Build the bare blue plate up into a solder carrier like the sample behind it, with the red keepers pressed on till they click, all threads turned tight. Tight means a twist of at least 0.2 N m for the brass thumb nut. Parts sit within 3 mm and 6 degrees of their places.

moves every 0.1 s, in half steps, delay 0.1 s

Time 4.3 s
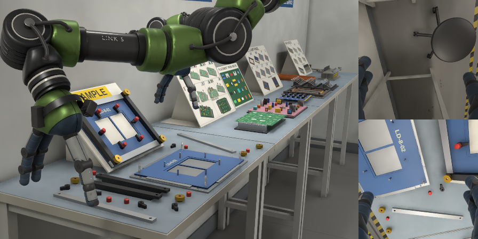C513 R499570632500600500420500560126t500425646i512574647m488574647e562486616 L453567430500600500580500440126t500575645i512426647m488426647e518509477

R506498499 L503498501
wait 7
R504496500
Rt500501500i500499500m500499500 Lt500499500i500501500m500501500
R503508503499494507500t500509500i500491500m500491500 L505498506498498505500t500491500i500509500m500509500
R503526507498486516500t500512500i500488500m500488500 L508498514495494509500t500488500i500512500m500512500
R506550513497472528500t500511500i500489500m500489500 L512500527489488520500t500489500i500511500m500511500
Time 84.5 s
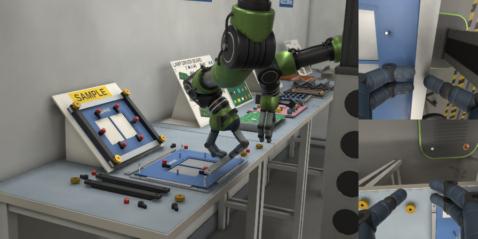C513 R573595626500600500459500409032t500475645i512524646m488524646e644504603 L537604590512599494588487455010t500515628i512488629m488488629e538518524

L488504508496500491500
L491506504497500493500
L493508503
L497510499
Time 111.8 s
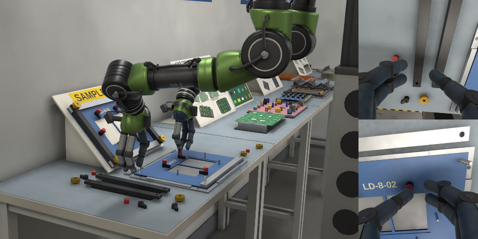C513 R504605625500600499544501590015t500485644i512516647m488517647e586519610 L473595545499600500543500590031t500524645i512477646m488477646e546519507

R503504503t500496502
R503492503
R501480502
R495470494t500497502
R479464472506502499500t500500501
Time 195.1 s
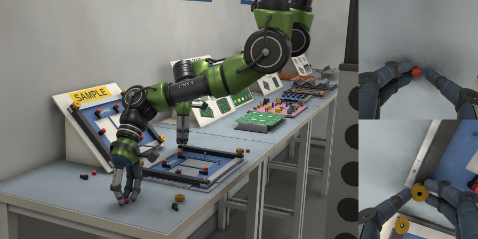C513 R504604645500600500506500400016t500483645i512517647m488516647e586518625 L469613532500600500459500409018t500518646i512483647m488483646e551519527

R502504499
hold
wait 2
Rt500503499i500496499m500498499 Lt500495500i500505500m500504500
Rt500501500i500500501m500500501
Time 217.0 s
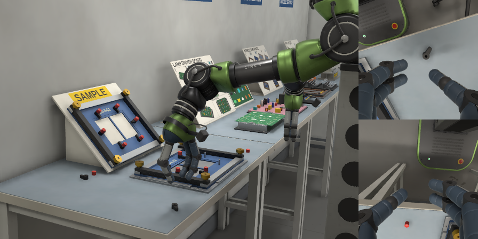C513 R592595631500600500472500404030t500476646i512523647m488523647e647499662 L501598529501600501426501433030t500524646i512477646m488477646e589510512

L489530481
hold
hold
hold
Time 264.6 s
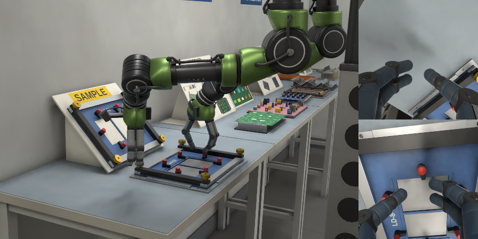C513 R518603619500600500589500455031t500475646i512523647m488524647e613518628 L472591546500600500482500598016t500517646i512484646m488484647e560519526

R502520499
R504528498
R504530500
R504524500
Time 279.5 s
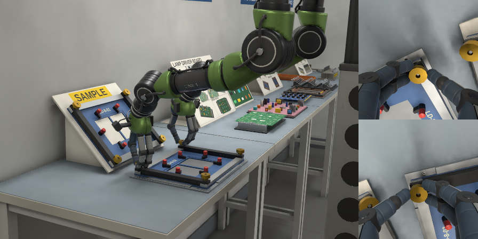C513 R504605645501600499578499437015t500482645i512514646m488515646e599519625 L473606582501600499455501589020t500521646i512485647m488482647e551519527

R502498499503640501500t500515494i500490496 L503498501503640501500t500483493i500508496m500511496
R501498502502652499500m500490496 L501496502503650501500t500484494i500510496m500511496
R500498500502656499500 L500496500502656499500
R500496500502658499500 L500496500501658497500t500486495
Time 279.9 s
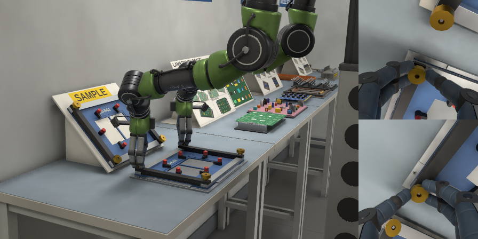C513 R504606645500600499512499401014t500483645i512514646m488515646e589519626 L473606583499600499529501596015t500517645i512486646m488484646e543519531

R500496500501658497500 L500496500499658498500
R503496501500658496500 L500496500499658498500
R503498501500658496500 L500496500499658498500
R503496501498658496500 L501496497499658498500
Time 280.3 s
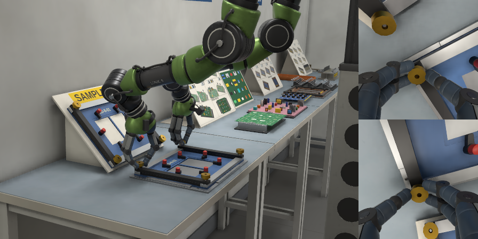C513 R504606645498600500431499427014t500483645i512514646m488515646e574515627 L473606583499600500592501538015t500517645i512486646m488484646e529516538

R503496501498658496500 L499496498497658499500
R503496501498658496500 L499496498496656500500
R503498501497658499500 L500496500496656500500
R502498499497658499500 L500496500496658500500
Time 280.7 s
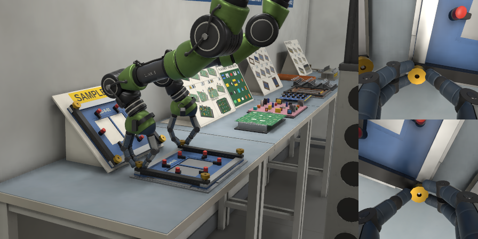C513 R504606645499600501400499507014t500483645i512514646m488515646e564512631 L473606582500600501589501454015t500517645i512486646m488484646e523513545

R503496501497658499500 L500496500496658502500
R501496502496658500500 L498496501497660503500
R500498500496658502500 L498496501497660503500
R500498500496658502500 L498496501497660503500
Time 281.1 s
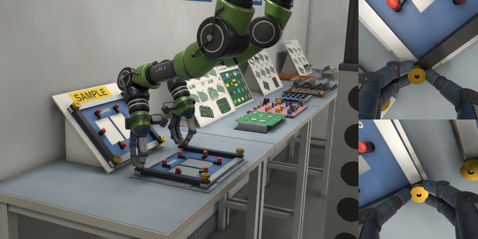C513 R504606645500600501441499581014t500483645i512514646m488515646e568513635 L473606582501600501521501402015t500517645i512486646m488484646e527514547

R500498500496658502500 L498496501497660503500
R501496502496660502500 L498496501499660503500
R501496502497660503500 L498496501500660504500
R503498501499660503500 L501496502500660504500
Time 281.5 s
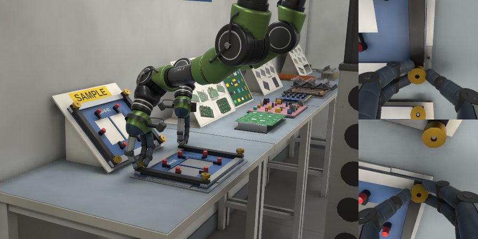C513 R504606645501600501525499597014t500483645i512514646m488515646e581517633 L473606582502600500438502422015t500517645i512486646m488485646e538517540

R503498501499656503500 L501496502501656506500
R503496501500644504500 L501496502502644505500
R503496501500628504500 L501496502502628505500
R503498501501612506500 L501496502502614505500
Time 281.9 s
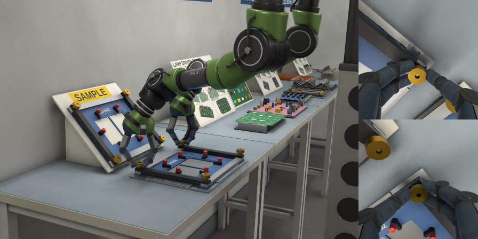C513 R504606645502600500589498546014t500483645i512513646m488515646e594519627 L473606582502600499400502494015t500517645i512486646m488485646e548519530

R500496500501594506500 L499496503502594505500
R498496501501572506500 L499496503502572505500
R498496501502544504500 L499494503502546505500
hold
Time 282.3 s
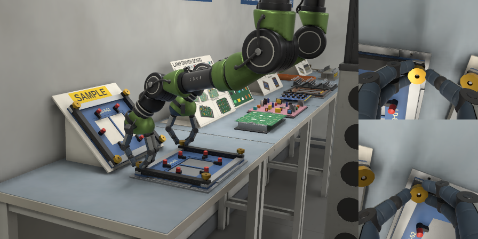C513 R504606645501600499600499496014t500483645i512514646m488515646e600519625 L473606582501600499410501544015t500517645i512486646m488485646e552519526

R500496500501508502500
Lt500489496i500507497m500508497
L501496502t500491497i500506498m500507497
Rt500513495m500490497 Lt500492497i500506498
Rt500506498i500495499m500495499 Lt500496499i500503499m500504499
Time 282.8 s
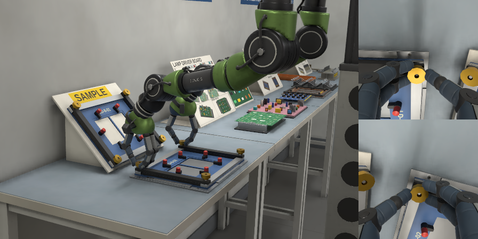C513 R504606645500600500600500491014t500483645i512514646m488516646e601519625 L473606583499600500413500550015t500517645i512485646m488484646e553519525

R500498500500498500500t500499500i500500501m500500499 L503496501500498500500t500500499i500501500m500501500
R502498499500488500500t500498500i500501500m500501500 L503496501500486500500t500502500i500499500m500499500
R502496499500470500500t500497500i500502499m500502499 L502496499500470500500t500503500i500498500m500497500
R504496498500446500500t500496500i500503499m500503500 L504496498499444498500t500503500i500496500m500496500
R504496498500420500500t500494500i500508499m500506500 L504496498500420500500t500505500i500493500m500494500
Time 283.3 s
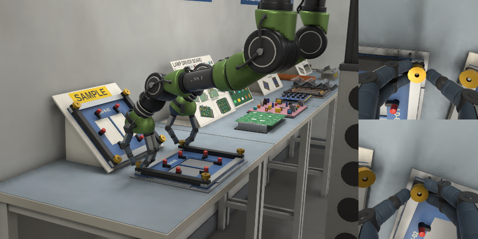C513 R504605645500600500600500500020t500480645i512517647m488518646e600519625 L473605583500600500409500541020t500520645i512483647m488482647e553519525

R501496497500400500500i500507500m500506500 L502496499500400500500i500493500
R499496498498380501500m500504500 L499496498501380502500t500504500i500496500
R499496498499362503500 L499496498501362502500t500502500
R499496498499350503500 L499496498499350503500
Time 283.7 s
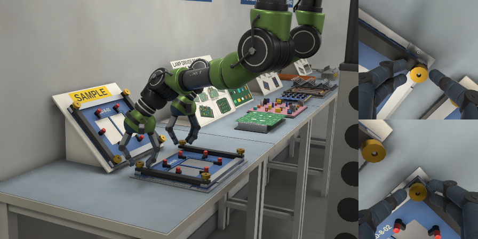C513 R505605645501600501585499553031t500475645i512523646m488524646e596519627 L473605582501600500401501486031t500525645i512476647m488476647e550519528

R499496498498344501500 L500496500498344501500
R499496498498342501500 L499496498498342501500
R501498497497342499500 L502498499497342499500
R503498497499342498500 L504498498497342499500
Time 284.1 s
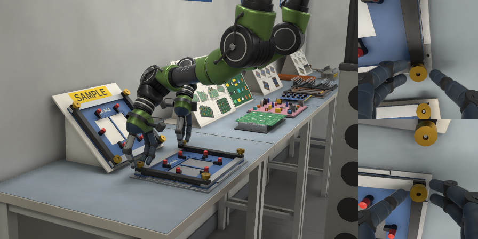C513 R504605645499600501514499599032t500475645i512524646m488524646e584517632 L473605582500600502447501415032t500525645i512476647m488476647e541518538

R505498498498342496500 L504498498497342497500
R505496498500342496500 L503496497498342496500
R504496498501342497500 L503496497498342496500
R504496498503342497500 L504496498501342497500
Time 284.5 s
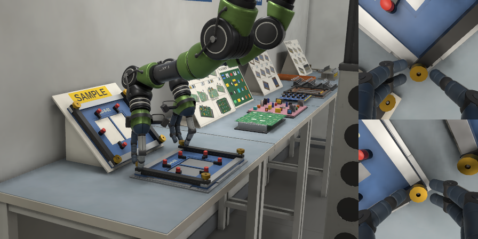C513 R504605644498600500433499574032t500475645i512524646m488524646e570514635 L473605583498600500531501405032t500525645i512476647m488476647e529514546

R504498500503342497500 L504498498501342497500
R504498500503342497500 L504498498501342497500
R503496501504342498500 L504496498501342497500
R504498500504342498500 L504498500503342497500
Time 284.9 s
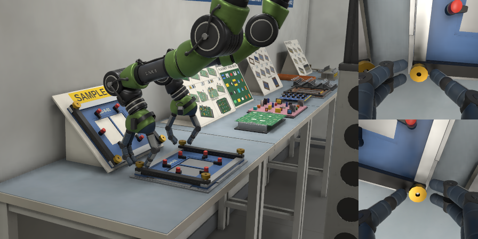C513 R504605644499600499400499495032t500475645i512524646m488524646e564512632 L473605582498600499593501464032t500525645i512476647m488476647e523513546

R504498500504342498500 L504498500504342498500
R504498500504342498500 L504498500504342498500
R503498501503342501500 L503496501502342499500
R503498501503342501500 L503496501503342501500
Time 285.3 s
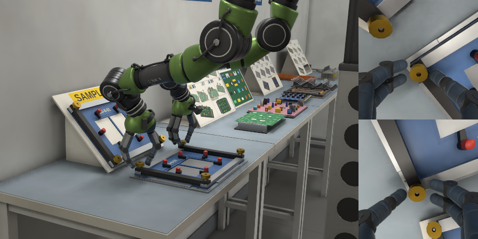C513 R504605644500600499440499420032t500475645i512524646m488524646e572515627 L473605582499600499587501549032t500525645i512476647m488476647e528515539

R503498501503342501500 L503498501503342501500
R501498502503342503500 L503498501503342501500
R501498502502342504500 L503498501503342503500
R501498502502354504500 L501498502503354503500
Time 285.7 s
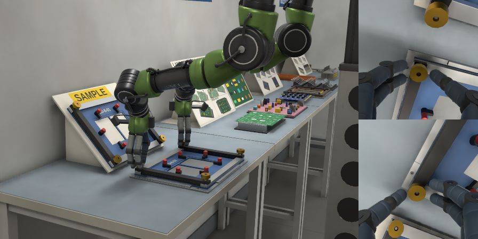C513 R504605644502600499524498403032t500475645i512524646m488524646e587518625 L473605582501600498517502598032t500525645i512476647m488476647e541518531

R501498502502368505500 L501498502504368505500
R500498500501384506500 L498500501502384505500
R498500501501402506500 L498500501502404505500
R496500502501424506500 L499500503502424505500
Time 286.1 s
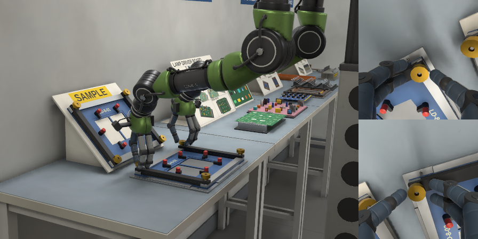C513 R505605644502600499583498444032t500475645i512524646m488524646e598519625 L473605582501600499447502585032t500525645i512476647m488476647e551519527

R496498502502450504500 L499498503502450504500
hold
hold
hold
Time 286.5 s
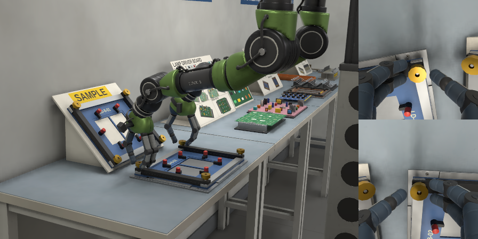C513 R504605644500600500595500469032t500475645i512524646m488524646e600519625 L473605583500600500426500567032t500525645i512476647m488476647e553519525

hold
hold
Rt500504500i500496500m500496500 Lt500496500i500505500m500505500
R502500499498504501500 L502500499500502500500
R502500499498508501500i500496500 L502500499500506500500t500496500i500505500m500505500
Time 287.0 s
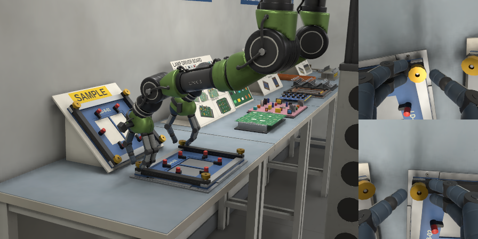C513 R504605644500600500595500470029t500477645i512522646m488522646e601519625 L473605583500600500425500567028t500523645i512478647m488478647e553519525

R503500501500512500500t500504500i500496500m500496500 L502500499500512500500t500496500i500505500m500505500
R502500499500524500500i500496500m500496500 L502498499500524500500t500496500i500505500m500505500
R502498499500538500500t500504500i500496500m500496500 L502498499500538500500t500496500i500505500m500505500
R504498498500562500500t500499500i500495500m500496500 L504500498500564500500t500501500i500505500m500500499
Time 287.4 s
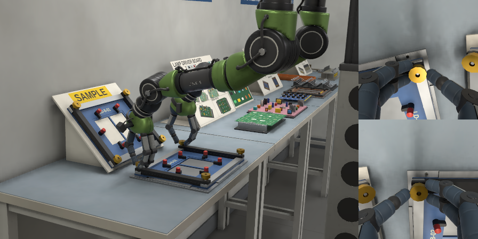C513 R504605645500600500592500461020t500480645i512518646m488518646e600519625 L473605582500600499431500573019t500520645i512484647m488483647e553519525

R502498499500586500500i500501500m500496500 L502500499500586500500t500499500i500501500m500502500
R503500501500606500500t500499500m500496500 L503500501502606499500t500493498i500504498m500505498
R501500502502626499500m500496500 L501498502502626499500t500487495i500506497m500509497
R501498502502642499500i500498500m500499500 L503498501502642499500t500489496i500505498m500507498
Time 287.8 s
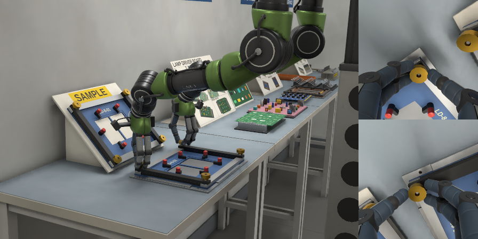C513 R505606644501600499564499424021t500478645i512518647m488514647e597519625 L473606582500600499472501596018t500520646i512486646m488485647e550519527

R498496501503652501500t500507497i500493498m500496498 L503498501502652499500t500489496i500506498m500507498
R498496501503656501500t500513495i500489496m500492496 L503498501502656499500t500488496i500507497m500509497
R500496500502658499500t500515494i500489496m500489495 L502498499502658499500t500487495i500508497m500510496
R502496499501658497500i500491497m500489496 L502496499501658497500t500485494i500510496m500512495
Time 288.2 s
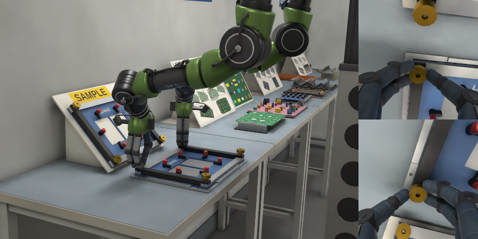C513 R505606645499600499486499401017t500480644i512514646m488514646e585518625 L473606582499600499553502585016t500519645i512486646m488485646e539518532

R502496499499658498500t500513496m500489496 L502496499501658497500m500512496
R502496499498656496500 L502496499498658496500
R502496499498656496500i500491497 L502496499497658499500
R502496499498658496500 L502496499497656499500
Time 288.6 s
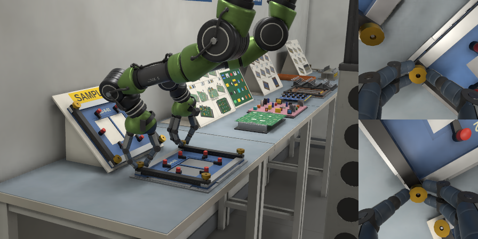C513 R504606645498600500415499448016t500481644i512515646m488514646e570514627 L473606582499600501599501513016t500518645i512487646m488485646e527515540

R504496498497658497500 L501496497497656499500
R504496498497658499500 L501498497497656499500
R504496498497658499500 L501498497497658499500
R502496499497658499500 L502498499498658501500
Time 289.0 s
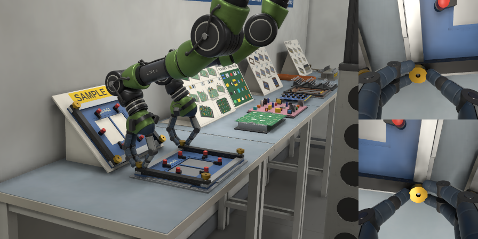C513 R504606645499600501405499532016t500481645i512515646m488514646e564511633 L473606582499600501573501432016t500518645i512487646m488485646e523513547

R501496497497658499500 L502496499498658501500
R501496497498658501500 L501498497498658501500
R501496497496658502500 L501498497496658502500
R501496497497658503500 L501498497496658502500
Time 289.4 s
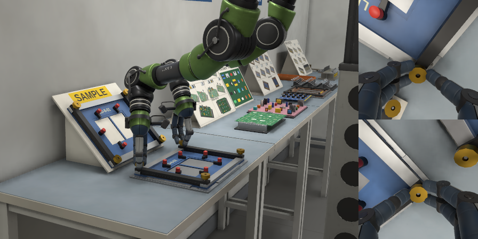C513 R505606645501600501464499593016t500481645i512515646m488514646e571514635 L473606582500600502494502400016t500518645i512486646m488485646e531515545

R499496498497658503500 L501498497497656503500
R499496498499658503500 L501498497499656503500
R499496498499660503500 L502498499499656503500
R499496498499654503500 L502498499501654502500
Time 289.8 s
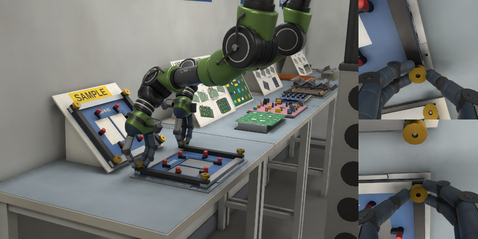C513 R505606645502600501549499587016t500481645i512515646m488514646e586518631 L473606582501600500419501441016t500518645i512486646m488485647e542518536

R499496498500640504500 L502498499501640502500
R499496498501626506500 L502498499501624502500
R499496498501610506500 L502498499502608504500
R497496499501590506500 L502496499503588503500
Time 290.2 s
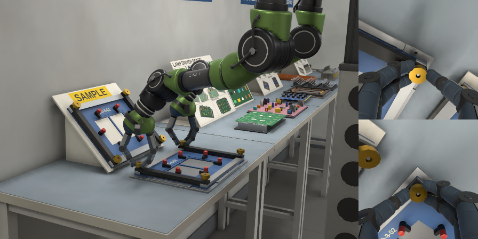C513 R505606645502600500596498527016t500481645i512515646m488514646e597519626 L473606582501600499401502515015t500518645i512487646m488485646e550519528

R497496499502566505500 L502496499503564503500
R497496499502540504500 L500496500503538503500
hold
hold
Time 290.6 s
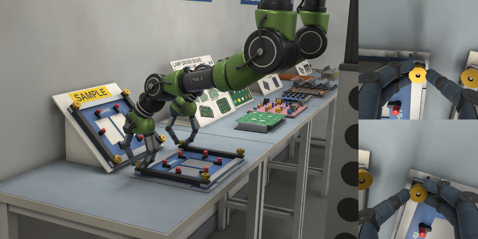C513 R505606644501600499600499492016t500481645i512515646m488514646e600519625 L473606582500600499412500548016t500518645i512487646m488485647e553519525

Rt500510497
Rt500511496 L503498501
Rt500510497i500491497m500490496 Lt500488496i500508498m500511496
R500496500501498502500t500504499i500496499m500496499 L503498501500498500500t500495498i500503499m500505498
R500496500501496502500t500499500i500501500m500501500 L504498500500496500500t500501500i500499500m500499500
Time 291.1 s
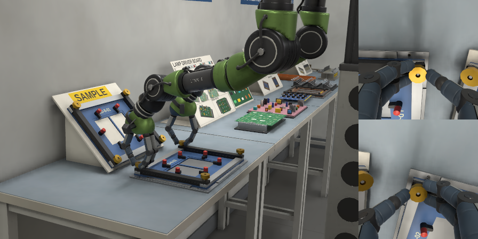C513 R504606644500600499600500490016t500481645i512515646m488514646e600519625 L473606582499600500413499550016t500518645i512486646m488485647e553519525

R500496500501484502500t500498500i500502500m500502500 L503496501500484500500t500502500i500498500m500498500
R502496499500466500500t500497500i500503500m500503500 L503496501500466500500t500503500i500497500m500497500
R503496501500440500500t500496500i500503500m500504500 L504496498499440498500t500503500i500496500m500496500
R502496499500416500500i500506500m500508500 L502496499500416500500t500505500i500492500m500493500
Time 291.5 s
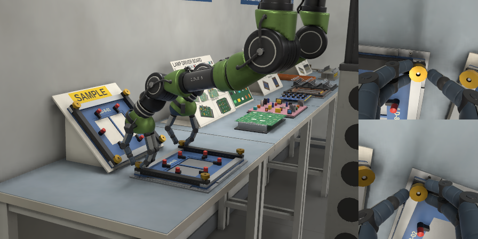C513 R504605644500600500600500501022t500478645i512518646m488517647e600519625 L473605583500600500408500539022t500522645i512483647m488482647e553519525

R502496499501396502500 L500496500500396500500t500503500
R499496498501376502500 L498496501501376502500
R500496500499360503500 L497496499501360502500
R497496499498348501500 L497496499499348503500
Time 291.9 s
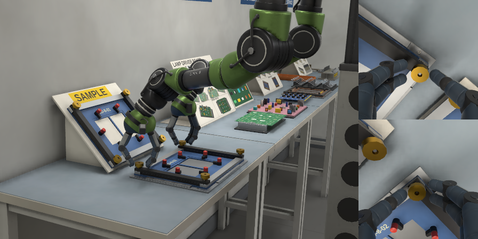C513 R505605644501600501583499556031t500475645i512523647m488524647e596519627 L473605582501600500402501482032t500525645i512476647m488476647e549519528

R499496498498344501500 L500496500498344501500
R500496500498342501500 L500496500498342501500
R502496499497342499500 L502498499497342499500
R504496498499342498500 L504498498497342499500
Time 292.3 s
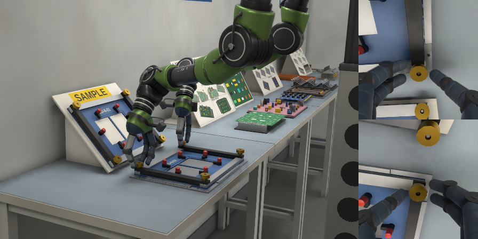C513 R504605645499600501510499599031t500475645i512524647m488524647e583517632 L473605583499600502450501413032t500525645i512476647m488476647e540518538

R504496498501342497500 L503498497498342496500
R504498498501342497500 L503496497498342496500
R504498498501342497500 L505496498500342496500
R504498498503342497500 L505496498501342497500
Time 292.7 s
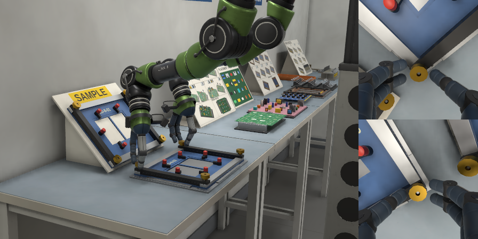C513 R504605645498600500430499571031t500475645i512524647m488524647e570513635 L473605583498600500535501406032t500525645i512476647m488476647e529514547

R504496498503342497500 L504498498501342497500
R504496500503342497500 L504498498501342497500
R503496501504342498500 L504498500503342497500
R503498501504342498500 L504498500503342497500
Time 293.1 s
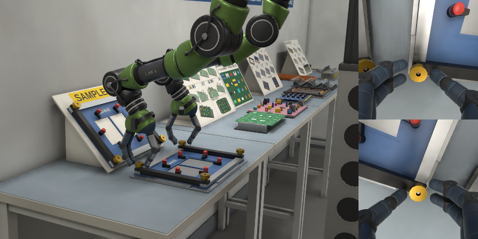C513 R504605645499600499400499491031t500475645i512524647m488524647e565512632 L473605582498600499595501468032t500525645i512476647m488476647e523513546

R503498501504342500500 L503496501504342498500
R503498501504342500500 L504496500504342498500
R503498501503342501500 L503496501502342499500
R503498501503340501500 L503498501502340499500
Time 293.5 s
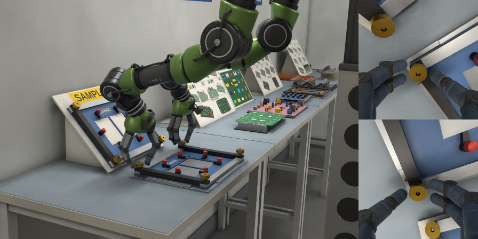C513 R504605645500600498444499417031t500475645i512524647m488524647e573515627 L473605582499600499585501552032t500525645i512476647m488476647e528515538

R503498501503340503500 L503498501503340501500
R503498501503340503500 L503498501503340503500
R503498501503344503500 L503498501503344503500
R501498502502358505500 L501498502503358503500
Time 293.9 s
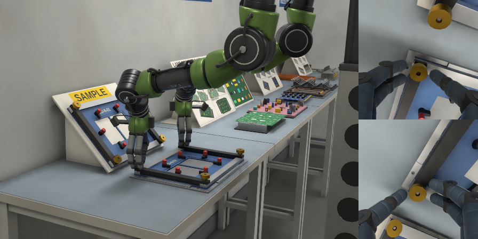C513 R505605644502600498529498404031t500475645i512524647m488524647e588518626 L473605582501600498513502599032t500525645i512476647m488476647e542519531

R498498501501372506500 L501498502504372505500
R498498501501388506500 L499498503502388505500
R496498502501406506500 L499500503502406505500
R499500503502428505500 L497500503502428505500
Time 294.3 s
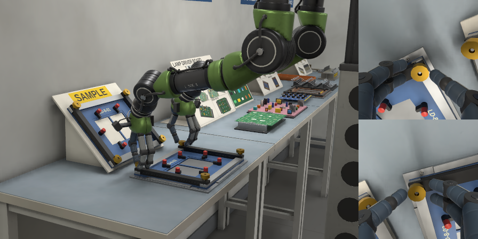C513 R505605644502600499584498446031t500475645i512524647m488524647e598519625 L473605582501600499445502583032t500525645i512476647m488476647e551519527

R497498503502456504500 L499500503503456503500
hold
L503498501501492502500
R502500499 L502498499
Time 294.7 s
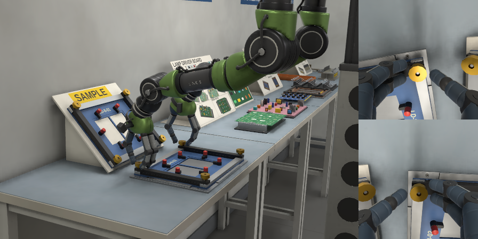C513 R504605645500600500595500469031t500475645i512524647m488524647e600519625 L473605583500600500426500567032t500525645i512476647m488476647e553519526

hold
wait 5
L503500497
hold
hold
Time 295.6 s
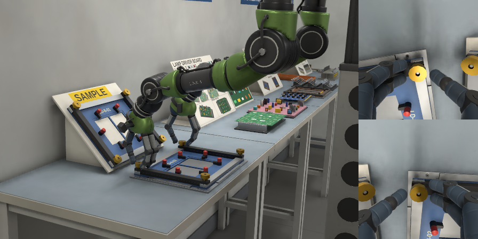C513 R504605645500600500595500469031t500475645i512524647m488524647e601519625 L473605583499600500425500566032t500525645i512476647m488476647e553519525

hold
Rt500504500i500495500m500495500 L502498499500502500500t500496501i500505500m500505500
R502498499500502500500
R502498499500506500500t500504500i500495500m500495500 L500498500499506498500t500496500i500505500m500505500
R502498499500512500500t500504500i500495500m500495500 L501498502499512498500t500494500i500505500m500506500
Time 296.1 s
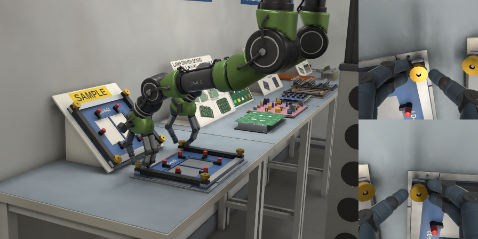C513 R504605645500600500595500469026t500478645i512521647m488521647e601519625 L473605582500600500426500567026t500522646i512479647m488479647e553519525

R501498497500524500500t500504500i500495500m500495500 L502500499500524500500t500499500i500505500m500505500
R504500498500538500500t500499500i500495500m500495500 L502500499500538500500i500505500m500506500
R504500498500562500500i500495500m500500499 L504500498500562500500i500501500m500506500
R502500499500586500500t500503499i500499499m500497499 L503498501500586500500m500506500
